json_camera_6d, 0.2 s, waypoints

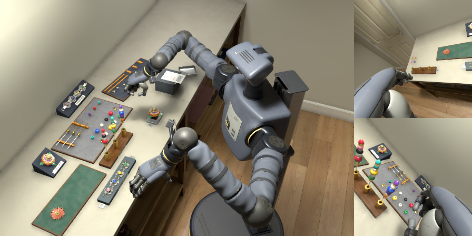R -187 -102 1843, -4 72 69, -100 -9 3, 7, tips 18 31 106, 18 62 107, 7 44 74, -10 40 66, -21 39 59. L -81 213 1288, -1 72 69, 96 -19 20, 96, tips 15 12 123, 21 -106 124, 4 -106 125, -13 -107 122, -28 -104 102. Base. Camera 1420, 1 -72 -69
{"right": {"position": [-0.187, -0.102, 1.843], "rotation": [-0.080, 0.686, -0.723, -0.996, -0.087, 0.027], "gripper": 0.007, "thumb": [0.018, 0.031, 0.106], "index": [0.018, 0.062, 0.107], "middle": [0.007, 0.044, 0.074], "ring": [-0.010, 0.040, 0.066], "little": [-0.021, 0.039, 0.059]}, "left": {"position": [-0.081, 0.213, 1.288], "rotation": [-0.275, -0.669, 0.691, 0.961, -0.185, 0.203], "gripper": 0.096, "thumb": [0.015, 0.012, 0.123], "index": [0.021, -0.106, 0.124], "middle": [0.004, -0.106, 0.125], "ring": [-0.013, -0.107, 0.122], "little": [-0.028, -0.104, 0.102]}, "base": [0.000, 0.000, 0.000]}

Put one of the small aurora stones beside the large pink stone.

{"right": {"position": [-0.228, -0.170, 1.971], "rotation": [-0.045, 0.694, -0.719, -0.998, -0.061, 0.004], "gripper": 0.006, "thumb": [0.018, 0.031, 0.107], "index": [0.018, 0.062, 0.107], "middle": [0.007, 0.043, 0.073], "ring": [-0.010, 0.040, 0.065], "little": [-0.021, 0.039, 0.059]}, "left": {"position": [-0.082, 0.214, 1.288], "rotation": [-0.275, -0.668, 0.691, 0.961, -0.185, 0.204], "gripper": 0.096, "thumb": [0.015, 0.012, 0.123], "index": [0.021, -0.106, 0.124], "middle": [0.004, -0.106, 0.125], "ring": [-0.013, -0.107, 0.122], "little": [-0.028, -0.104, 0.102]}, "base": [0.000, 0.000, 0.000]}
